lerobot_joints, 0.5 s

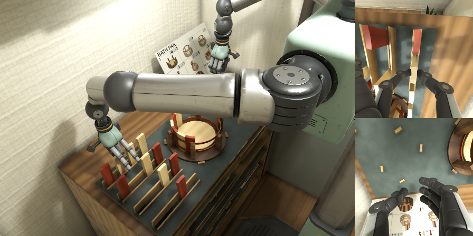R joints 98 39 -118 91 -67 5 53, 562 -261 199, 0 0 -100, 3 100 0, 24, tips 0 -22 145, 23 20 146, 0 20 146, -23 20 146. L joints 88 33 -125 58 -64 21 -58, 598 366 125, -12 -1 -99, 99 6 -12, 7, tips 0 14 145, 23 -102 129, 0 -11 147, -23 -102 129. Torso joints 929. Base. Camera -62 683 951, 51 -52 -68, -74 -67 -5
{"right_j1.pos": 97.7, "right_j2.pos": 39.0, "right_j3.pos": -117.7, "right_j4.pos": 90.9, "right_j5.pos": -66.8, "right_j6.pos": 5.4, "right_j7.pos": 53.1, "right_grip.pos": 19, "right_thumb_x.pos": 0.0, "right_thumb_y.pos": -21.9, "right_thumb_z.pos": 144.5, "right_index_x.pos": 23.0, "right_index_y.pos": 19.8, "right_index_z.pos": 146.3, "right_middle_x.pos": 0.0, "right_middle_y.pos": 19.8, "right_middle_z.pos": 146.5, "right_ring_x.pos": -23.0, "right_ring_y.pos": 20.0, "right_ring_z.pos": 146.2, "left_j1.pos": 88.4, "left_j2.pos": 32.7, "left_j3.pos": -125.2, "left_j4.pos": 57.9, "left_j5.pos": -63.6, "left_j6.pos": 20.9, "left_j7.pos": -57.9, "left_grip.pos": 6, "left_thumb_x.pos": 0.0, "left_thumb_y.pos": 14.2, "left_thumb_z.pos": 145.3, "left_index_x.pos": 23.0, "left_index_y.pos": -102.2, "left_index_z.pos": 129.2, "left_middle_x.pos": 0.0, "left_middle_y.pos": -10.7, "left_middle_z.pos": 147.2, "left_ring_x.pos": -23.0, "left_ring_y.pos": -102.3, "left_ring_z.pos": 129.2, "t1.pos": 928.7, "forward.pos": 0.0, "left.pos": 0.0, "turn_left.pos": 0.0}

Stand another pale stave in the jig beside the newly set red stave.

{"right_j1.pos": 97.7, "right_j2.pos": 39.1, "right_j3.pos": -117.7, "right_j4.pos": 91.0, "right_j5.pos": -66.8, "right_j6.pos": 5.4, "right_j7.pos": 53.2, "right_grip.pos": 19, "right_thumb_x.pos": 0.0, "right_thumb_y.pos": -22.1, "right_thumb_z.pos": 144.5, "right_index_x.pos": 23.0, "right_index_y.pos": 19.9, "right_index_z.pos": 146.2, "right_middle_x.pos": 0.0, "right_middle_y.pos": 20.2, "right_middle_z.pos": 146.4, "right_ring_x.pos": -23.0, "right_ring_y.pos": 20.1, "right_ring_z.pos": 146.2, "left_j1.pos": 92.6, "left_j2.pos": 34.2, "left_j3.pos": -124.6, "left_j4.pos": 60.9, "left_j5.pos": -67.2, "left_j6.pos": 21.2, "left_j7.pos": -57.9, "left_grip.pos": 0, "left_thumb_x.pos": 0.0, "left_thumb_y.pos": 1.2, "left_thumb_z.pos": 139.3, "left_index_x.pos": 23.0, "left_index_y.pos": -90.0, "left_index_z.pos": 138.6, "left_middle_x.pos": 0.0, "left_middle_y.pos": 9.3, "left_middle_z.pos": 137.2, "left_ring_x.pos": -23.0, "left_ring_y.pos": -89.9, "left_ring_z.pos": 138.8, "t1.pos": 928.7, "forward.pos": 0.0, "left.pos": 0.0, "turn_left.pos": 0.0}
